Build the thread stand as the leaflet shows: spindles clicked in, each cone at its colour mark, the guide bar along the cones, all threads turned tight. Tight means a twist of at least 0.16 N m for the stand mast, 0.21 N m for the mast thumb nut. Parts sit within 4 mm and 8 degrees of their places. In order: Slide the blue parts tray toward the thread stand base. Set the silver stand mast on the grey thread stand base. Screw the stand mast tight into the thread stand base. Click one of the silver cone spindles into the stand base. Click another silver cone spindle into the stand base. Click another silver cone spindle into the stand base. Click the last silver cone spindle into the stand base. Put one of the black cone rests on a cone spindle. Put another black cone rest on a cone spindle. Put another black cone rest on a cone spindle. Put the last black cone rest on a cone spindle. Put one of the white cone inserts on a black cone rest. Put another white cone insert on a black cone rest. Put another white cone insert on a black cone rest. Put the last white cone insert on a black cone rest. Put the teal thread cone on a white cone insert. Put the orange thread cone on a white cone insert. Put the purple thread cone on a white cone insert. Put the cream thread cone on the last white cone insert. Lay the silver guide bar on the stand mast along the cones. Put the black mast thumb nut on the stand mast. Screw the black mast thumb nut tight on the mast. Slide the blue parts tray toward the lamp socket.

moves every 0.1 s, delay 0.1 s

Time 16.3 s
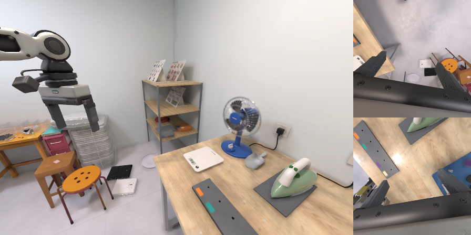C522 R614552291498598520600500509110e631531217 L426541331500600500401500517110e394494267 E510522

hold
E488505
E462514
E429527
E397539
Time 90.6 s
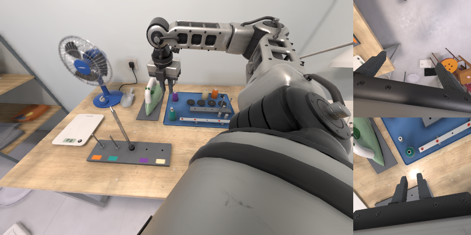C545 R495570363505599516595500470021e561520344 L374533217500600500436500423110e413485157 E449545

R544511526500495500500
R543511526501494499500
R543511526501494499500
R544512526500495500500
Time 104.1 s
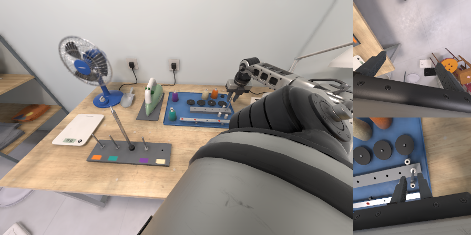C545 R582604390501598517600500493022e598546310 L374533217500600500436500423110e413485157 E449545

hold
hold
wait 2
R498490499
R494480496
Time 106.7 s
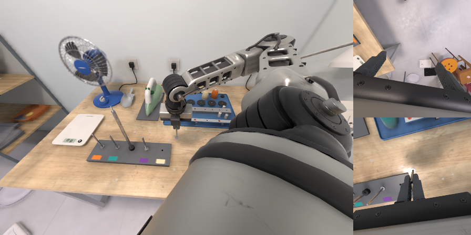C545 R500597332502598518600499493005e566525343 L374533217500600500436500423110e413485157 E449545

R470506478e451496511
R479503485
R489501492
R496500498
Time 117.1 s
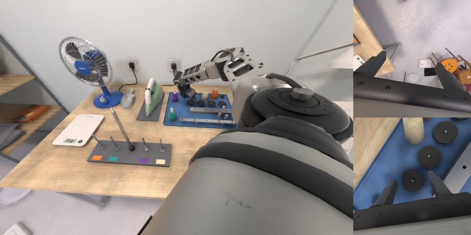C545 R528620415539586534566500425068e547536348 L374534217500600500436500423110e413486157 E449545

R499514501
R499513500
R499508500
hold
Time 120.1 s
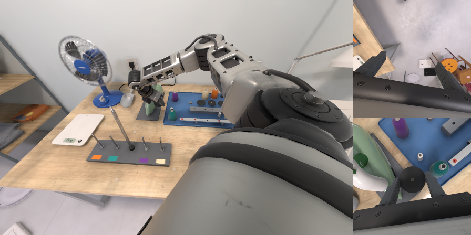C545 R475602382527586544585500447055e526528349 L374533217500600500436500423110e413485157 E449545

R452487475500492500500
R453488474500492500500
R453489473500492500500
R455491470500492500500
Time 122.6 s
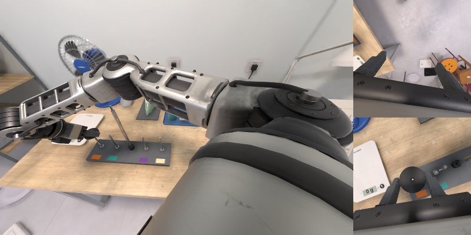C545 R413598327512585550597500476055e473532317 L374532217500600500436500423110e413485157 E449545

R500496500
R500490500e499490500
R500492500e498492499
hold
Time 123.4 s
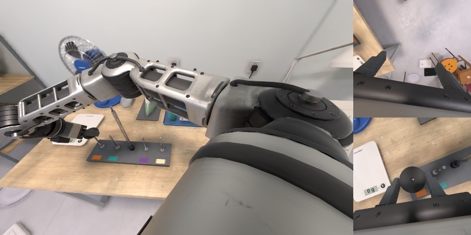C545 R413597327512586550597500476055e473530317 L374533217500600500436500423110e413485157 E449545

R500507500
hold
hold
R500510500
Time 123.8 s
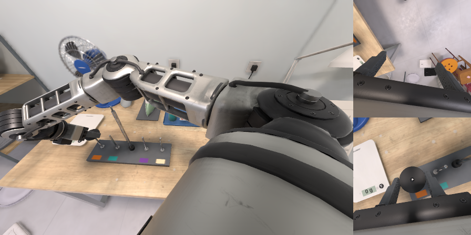C545 R413600327512586550597500476055e473532317 L374533217500600500436500423110e413485157 E449545

R500520500
R500527500
R500530500
R500531500500500500500
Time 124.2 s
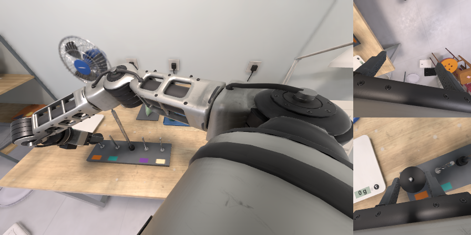C545 R413609327512586550597500476055e473536315 L374533217500600500436500423110e413485157 E449545

R500530500
R500525500
R500519500
R500510500
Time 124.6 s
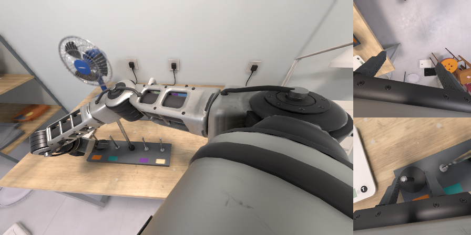C545 R413621327513586550597500476055e472545311 L374533217500600500436500423110e413485157 E449545

hold
hold
R500500500500500500510
R500500500500500500509
hold
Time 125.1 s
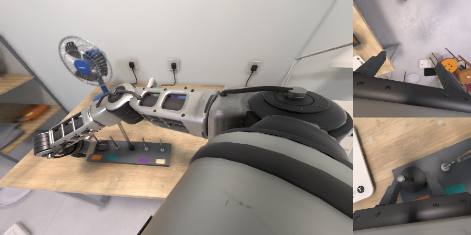C545 R413623327512586550597500476062e471546310 L374533217500600500436500423110e413485157 E449545

hold
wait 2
R500488505500501500500
R501475512500502500500
R502464521501503500500
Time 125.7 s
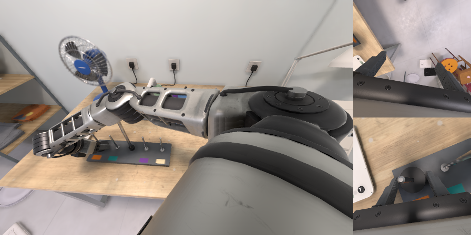C545 R413621328513586550597500476064e472545311 L374533217500600500436500423110e413485157 E449545

R504459528501504499500
R511460533501505499500
R520465535501505499500
R530476535501505499500
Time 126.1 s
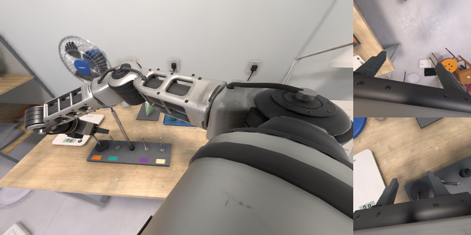C545 R416604340516585550595500470064e475535319 L374533217500600500436500423110e413485157 E449545

R539487533501506500500
R546497530502506500500
R548502527502505499500
R549505526501504499500
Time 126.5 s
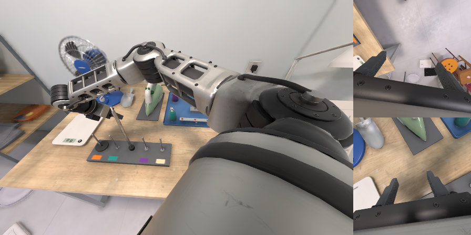C545 R432597354520584551593501462064e489528334 L374533217500600500436500423110e413485157 E449545

R549505526501505499500
R549505526501505499500e537494518
R549506526501505499500
R549505526501505499500
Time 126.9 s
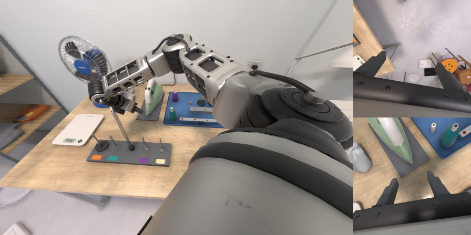C545 R454599365525583551590500456064e507526344 L374533217500600500436500423110e413485157 E449545

R549505526501505499503
R549505526501504499500
R549506526501504499500
R548505526501505499500
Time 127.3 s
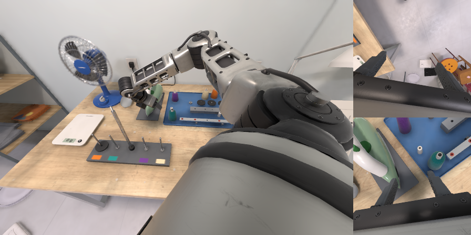C545 R476601377529582550587500450067e525526349 L374533217500600500436500423110e413485157 E449545

R549505526501505499500
R549505526501504499500e537499498
R548505525501505499500e535504497
R548505525501505499500e535508495
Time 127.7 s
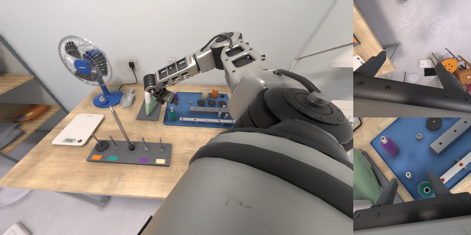C545 R500604389534580549583500443067e546527349 L374532217500600500436500423110e413485157 E449545

R550506526501505499500
R549505526501504499500
R549505526501504499500
R549505526501505499500
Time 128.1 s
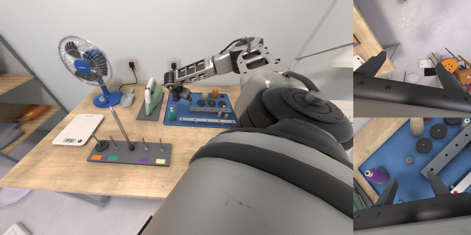C545 R522606401538579547578500438067e559530345 L374533217500600500436500423110e413485157 E449545

R548506525501505499500
R543513522501504499500
R535521519502504499500
R521524512
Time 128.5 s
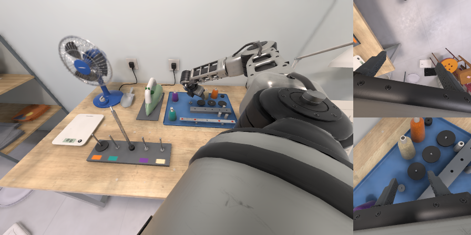C545 R540610410542578546574499433067e564531344 L374533217500600500436500423110e413485157 E449545

R509522504501502500500
R502514500
R500505500500500500500
hold
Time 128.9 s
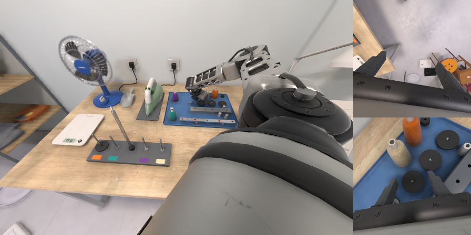C545 R546619413544577545572500430067e561534345 L374533217500600500436500423110e413485157 E449545

hold
R499505500
R499511500
R499514500
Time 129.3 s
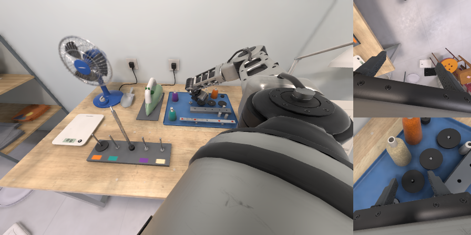C545 R546621413544578545572500431067e561535345 L374533217500600500436500423110e413485157 E449545

R499512500
R499507500
R499502500
hold
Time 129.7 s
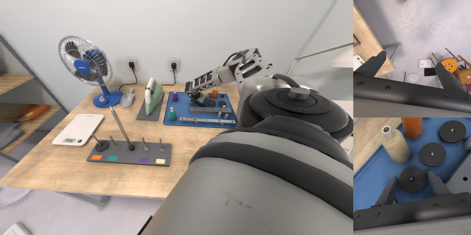C545 R546625413544578545572500431067e558536346 L374533217500600500436500423110e413485157 E449545

R500499500500500500460
R500500500500500500460
R501500500500500500490
R500500500500500500490
R500500500500500500490
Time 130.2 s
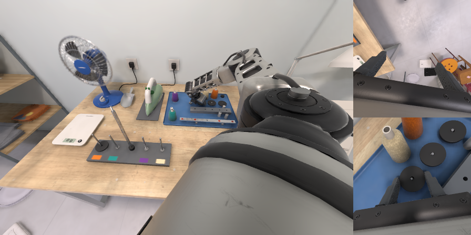C545 R546625413544578545572500431055e558536346 L374533217500600500436500423110e413485157 E449545

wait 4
R500488498
R500476495500499500500
R498468484500497500500
R495465472500494500500
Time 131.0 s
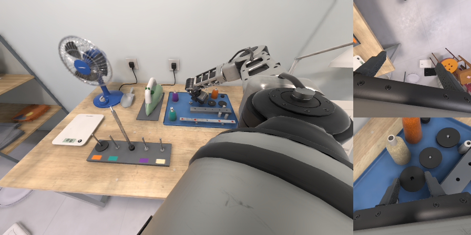C545 R546618411543578546573500432055e562534344 L374533217500600500436500423110e413485157 E449545

R489466464500493500500
R482470461500492500500
R475477459500492500500
R469484459499492499500
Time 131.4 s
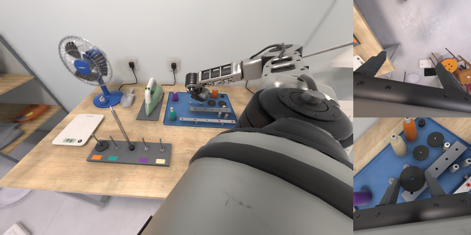C545 R539603396537578551580501441055e576531337 L374533217500600500436500423110e413485157 E449545

R464490459499492499500
R462494460500492500500
R461495460500492500500
R461495460499492500500e475497516
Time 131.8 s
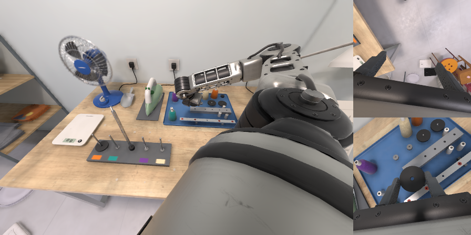C545 R524599378531577555587500451055e575531338 L374533217500600500436500423110e413485157 E449545

R461496460499492500500e468496516
R461495460500492500500e463497516
R462495460500492500500e458498515
R461495460499492500500e453499513
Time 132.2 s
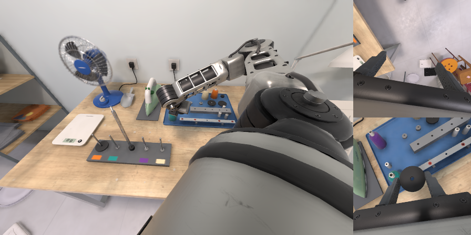C545 R506597360524577559593500462055e561530345 L374533217500600500436500423110e413485157 E449545

R461495460499492500500e449500510
R462495460500492500500e446500507
R462495460500492500500
R461495460499492500500
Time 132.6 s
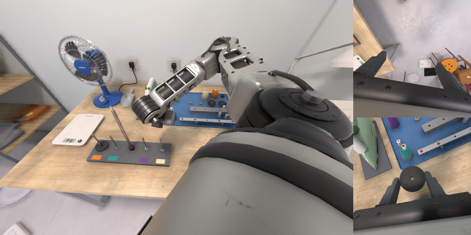C545 R489594342516577561597500474055e539530349 L374533217500600500436500423110e413485157 E449545

R461495461499492500500e440493491 Le500500499
R461495461500492500500e437482485
R461494460500491500500e439477478
R462495460499491500500e444481472
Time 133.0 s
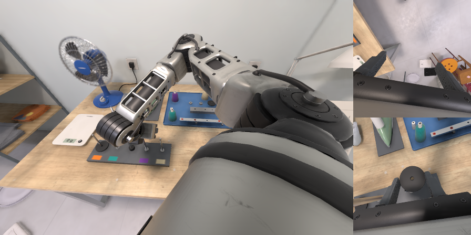C545 R472592325509577563599500486055e512527346 L374533217500600500436500423110e413486157 E449545

R462495460499492500500e449483468
R461494460500492500500e454485467
R461494460500492500500e460489466
R461494460499492501500e464488462
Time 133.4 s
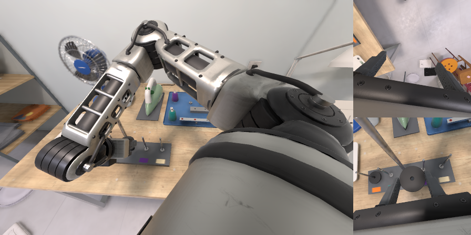C545 R455589307502577563600499499055e488519332 L374533217500600500436500423110e413485157 E449545

R462495460499491501500e469490462
R463495463500491500500e474497465
R465497474500491500500
R470500489500492501500
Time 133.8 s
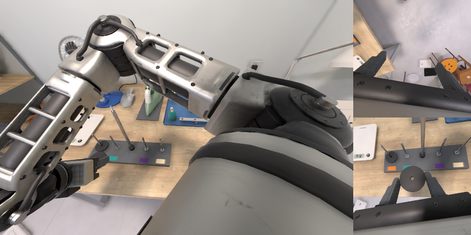C545 R438587291494578563599499511055e474516316 L374533217500600500436500423110e413485157 E449545

R479505512500493501500
R489509532500494500500
R497511546499495500500
R501511551499496500500e526505535
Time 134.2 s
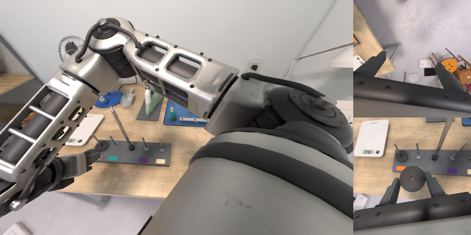C545 R430590298487578562598499521055e474516316 L374533217500600500436500423110e413485157 E449545

R503511552500496500500
R504511549501497500500
R502508539501498501500
R501506528500498501500
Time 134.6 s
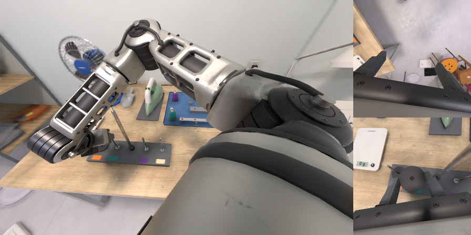C545 R431595320484578561597500526055e485518330 L374533217500600500436500423110e413485157 E449545

R501503515
hold
hold
hold
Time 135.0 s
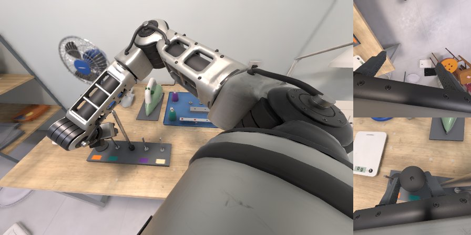C545 R432596326482578560596500528055e490519333 L374533217500600500436500423110e413486157 E449545

hold
R500495500
R500491499
R500489499
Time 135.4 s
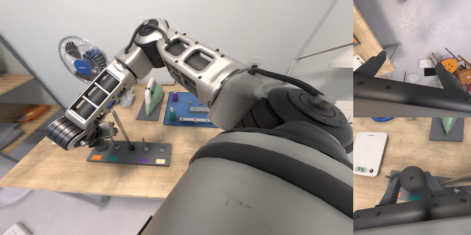C545 R432594326482578560596500528055e490518333 L374533217500600500436500423110e413485157 E449545

R500489500
R500489500
R500489500
R500489500
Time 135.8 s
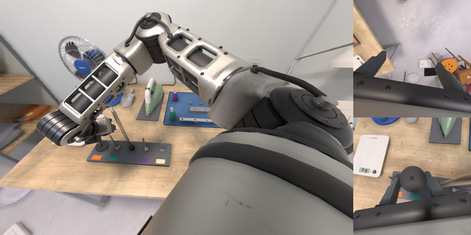C545 R431590325482578560596500528055e491516334 L374533217500600500436500423110e413485157 E449545

R500489500
R500488500e502491499
R500488500e502489498
R501489500e502492499
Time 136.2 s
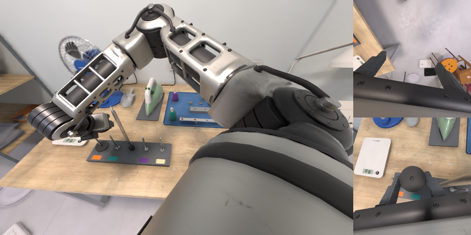C545 R431584325482578560596500528055e492512334 L374533217500600500436500423110e413485157 E449545

R500489500
R500489500
R500489500
R500489499
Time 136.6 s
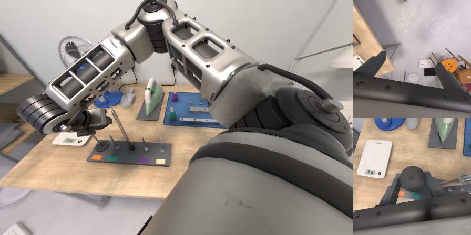C545 R432580325483578560596500528055e493509334 L374533217500600500436500423110e413485157 E449545

R500490499
R500492500
R500495501
R500502500
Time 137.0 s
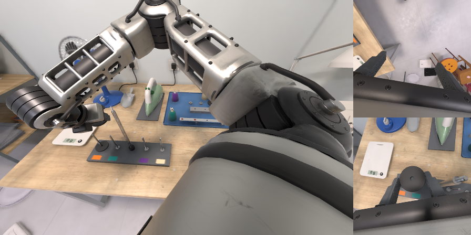C545 R432576325482578560596500528055e494507334 L374533217500600500436500423110e413486157 E449545

R500509500
R500512500
R500512500
R500513500
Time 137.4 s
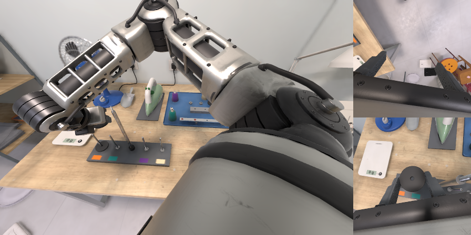C545 R432579325483578560596500527055e494509334 L374533217500600500436500423110e413486157 E449545

R500513500
R500512500
R500512499
R500512500
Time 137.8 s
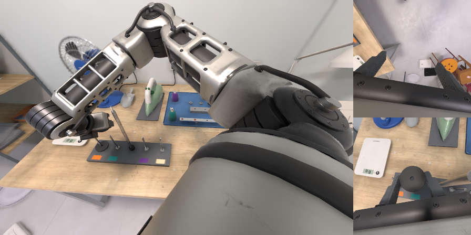C545 R432585325482578560596500528055e492512334 L374533217500600500436500423110e413486157 E449545

R500512500
R500512500
R500512500
R500513500
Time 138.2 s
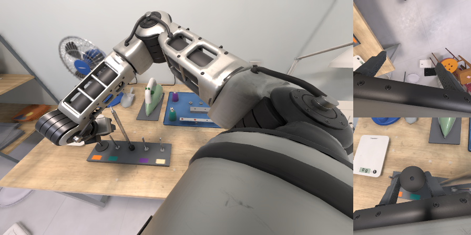C545 R432590325483578561596500527055e491515334 L374533217500600500436500423110e413486157 E449545

R500513500
R500512500e497503498
R500512500
R500511500
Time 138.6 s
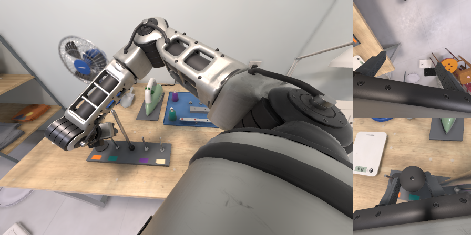C545 R432595325482578561596500528055e490518333 L374533217500600500436500423110e413485157 E449545

R501511500
R500506500
hold
hold
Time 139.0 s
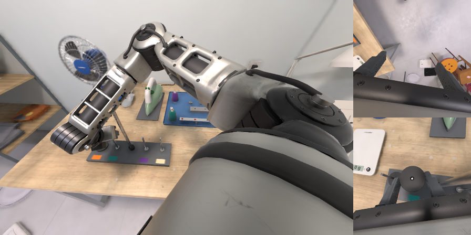C545 R432599325482578561596500528055e489520333 L374532217500600500436500423110e413485157 E449545

hold
R500510500
R500521500
R500528500
R500530500
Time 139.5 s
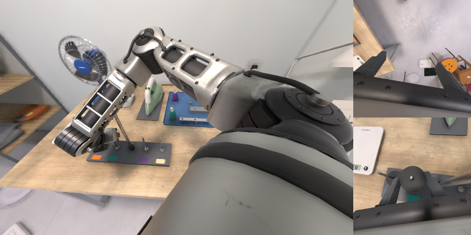C545 R432603325483578560596500527055e488523332 L374532217500600500436500423110e413485157 E449545

R500531500
R500530500
R500525499e493514493
R500518499e494509494
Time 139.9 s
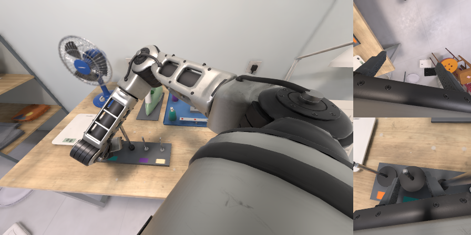C545 R432617325483578561596500527055e485532331 L374532217500600500436500423110e413485157 E449545

R500510500e500506499
hold
hold
hold
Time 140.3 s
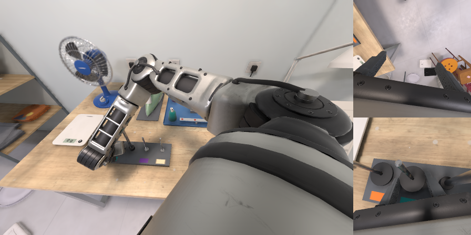C545 R432623325482578560596500528055e484536329 L374533217500600500436500423110e413486157 E449545

R500500500500500499510
R500500500500500499509
hold
hold
